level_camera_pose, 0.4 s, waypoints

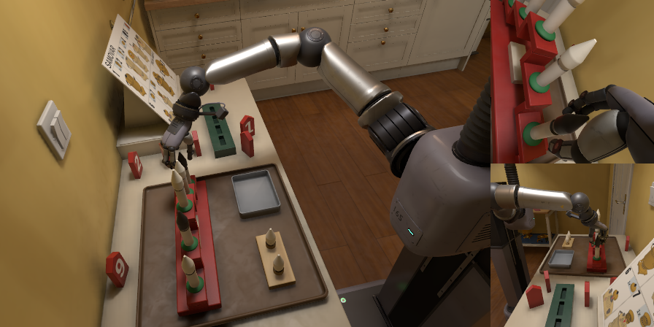R -191 527 581, 1 100 3, -66 3 -75, 30, tips 13 18 105, 20 62 105, 5 61 105, -8 34 51. Base. Camera 666, -4 68 73, 100 6 0
R452632395501600503434503425030t500500500i500500500m500500500r500500500 B500500500

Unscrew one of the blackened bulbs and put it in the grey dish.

R452631394500600500401500516030i499499500m501500500r500500504
